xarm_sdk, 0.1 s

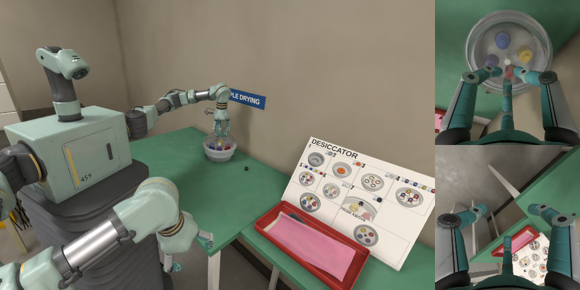R 489 -30 136, -1 39 -92, -1 92 39, 80, tips 0 -48 147, 41 24 147, -42 24 147. L 212 661 145, 0 0 -100, -64 77 0, 21, tips 0 21 146, 17 -10 146, -13 -8 145. Base. Camera 725 -332 616, -42 79 -44, 87 48 3
right.set_servo_cartesian([489.1, -29.6, 135.7, 156.9, -0.2, -179.6])
right.set_gripper_position(480)
right.move_thumb(0.0, -48.3, 146.8)
right.move_index(41.5, 23.9, 146.6)
right.move_middle(-41.6, 24.1, 146.8)
left.set_servo_cartesian([211.8, 661.1, 145.2, -180.0, -0.1, -140.4])
left.set_gripper_position(126)
left.move_thumb(0.0, 20.6, 145.7)
left.move_index(16.8, -10.0, 146.0)
left.move_middle(-13.2, -7.9, 145.5)
base.move(0.0, 0.0, 0.0)

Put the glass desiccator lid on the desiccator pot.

right.set_servo_cartesian([489.1, -29.8, 135.6, 156.8, -0.3, -179.6])
right.set_gripper_position(481)
right.move_thumb(0.0, -48.5, 146.7)
right.move_index(41.9, 24.4, 146.5)
right.move_middle(-41.9, 24.4, 146.9)
left.set_servo_cartesian([212.8, 660.2, 140.5, -179.9, 0.0, -140.5])
left.set_gripper_position(40)
left.move_thumb(0.0, 1.1, 135.8)
left.move_index(-9.1, 5.2, 129.0)
left.move_middle(9.7, 4.3, 130.5)
base.move(0.0, -0.1, 0.0)
